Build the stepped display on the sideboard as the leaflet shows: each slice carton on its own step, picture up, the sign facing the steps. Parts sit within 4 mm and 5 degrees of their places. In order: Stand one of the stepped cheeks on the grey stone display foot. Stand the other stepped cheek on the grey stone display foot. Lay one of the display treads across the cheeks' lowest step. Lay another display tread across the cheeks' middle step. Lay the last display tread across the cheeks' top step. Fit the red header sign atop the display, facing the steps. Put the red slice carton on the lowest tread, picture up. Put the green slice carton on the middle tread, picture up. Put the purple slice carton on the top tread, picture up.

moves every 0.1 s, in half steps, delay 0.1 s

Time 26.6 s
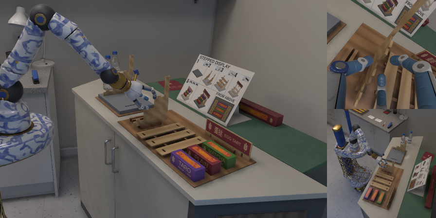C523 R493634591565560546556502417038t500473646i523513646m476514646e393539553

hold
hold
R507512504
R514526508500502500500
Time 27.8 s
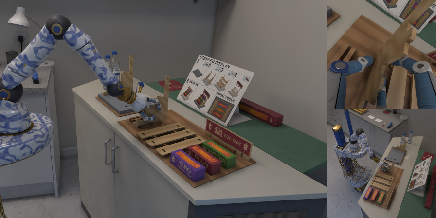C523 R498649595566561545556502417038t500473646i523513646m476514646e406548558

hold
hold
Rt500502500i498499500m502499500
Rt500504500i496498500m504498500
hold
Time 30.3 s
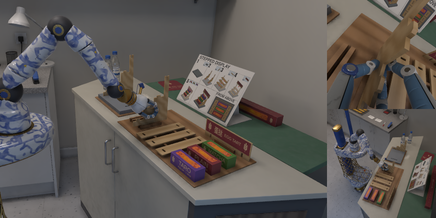C523 R498650595566560545556501417000t500488646i505504645m495504645e406548558

hold
R500484500
R499468502
R497450503
R493438508
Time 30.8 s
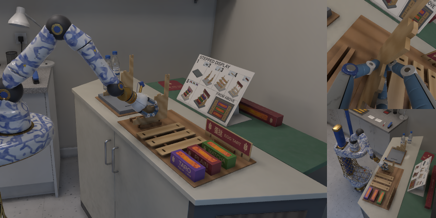C523 R498647595566560545556501417000t500488646i505504645m496504645e404547557

R481430530501500498500
R467432553504500495500
R456436570505500491500
R454442576505500491500
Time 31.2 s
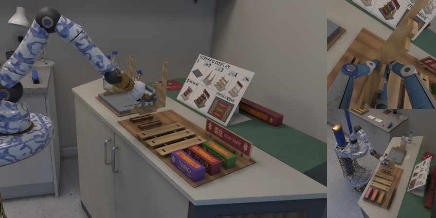C523 R494633601567559546556501417000t500488646i505504645m496504645e395540557

R452448582504500493500
R453456586506500495500
R454470590
R459486594501500502500
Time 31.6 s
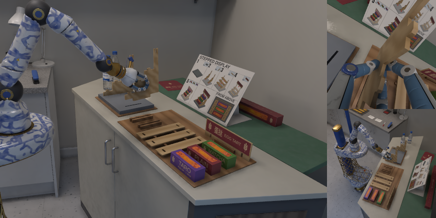C523 R484622617570554547556501417000t500488646i505504645m496504645e384535564

R464508598500500506500e482506559
R469528595500500508500
R475550582498500508500
R483566562498500506500
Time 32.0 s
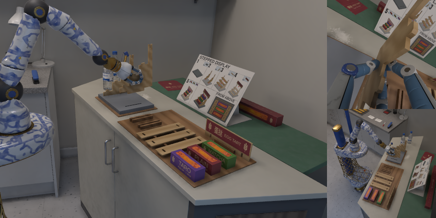C523 R476624637568556547555503417000t500488646i505504645m496504645e380536575

R491564535499500504500
R496556513
R499544502
R500536500
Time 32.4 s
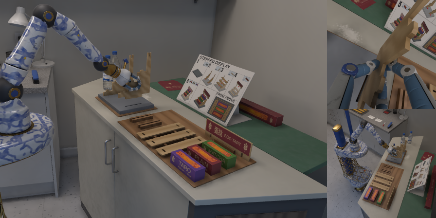C523 R474636646566559546555504417000t500488646i505504645m496504645e383542586

R500520500
R498506499
hold
hold
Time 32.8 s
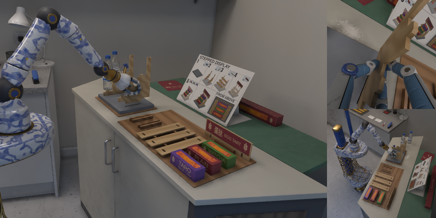C523 R474641646566559546555504417000t500488646i505504645m496504645e385544588

R500500500
R500504500
R500508500
R500510500
R501512498
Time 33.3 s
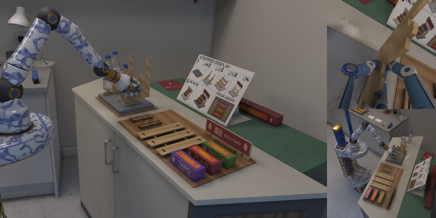C523 R474642646566559546555504417000t500488646i505504645m496504645e385545589

R501512498
R500510500
R500508500
R500506500501500498500
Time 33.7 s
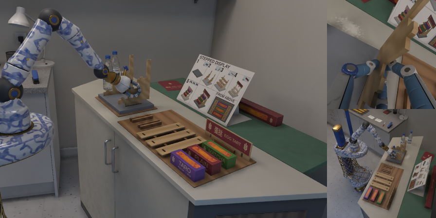C523 R474645646566559546555504417000t500488646i505504645m496504645e387546590

R500506500
R500508500
R500512500
R500500500
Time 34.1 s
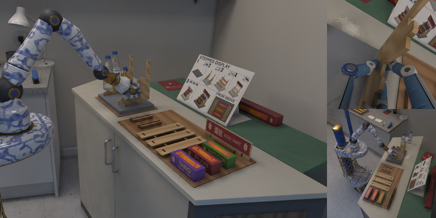C523 R474645646567558547555504417000t500488646i506504645m496504645e387546590

hold
hold
hold
hold
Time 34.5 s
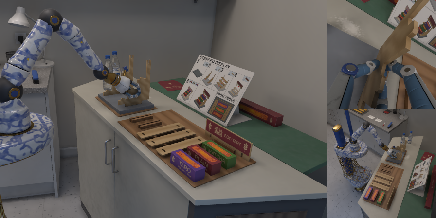C523 R474645646566558547555504417000t500488646i505504645m496504645e387546590

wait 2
R500498500
hold
R500498500500502500500
R501498498
hold
R501502498
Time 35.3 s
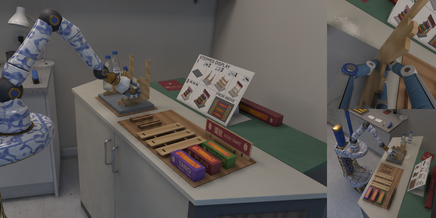C523 R474645646567559546555504416000t500488646i505504645m496504645e386546590

hold
R500504500
R500506500
R500508500
